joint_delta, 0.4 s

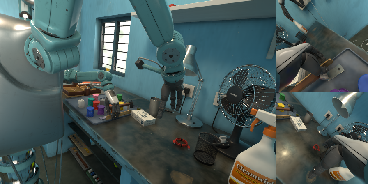R joints 24 147 -57 127 -1 15 118, 302 -500 206, 0 0 -100, 100 0 0, 96, tips 15 -12 123, 21 106 124, 4 106 125. L joints 63 1 -73 86 67 -66 -20, 378 -151 35, 0 0 -100, 10 100 0, 26, tips 15 -27 125, 21 -67 126, 4 -67 125. Torso joints 329. Base. Camera -135 -672 376, 79 56 -25, 60 -79 13

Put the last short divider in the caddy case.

L497500498499498503499492t500495500i500505500m500503500 B500500500
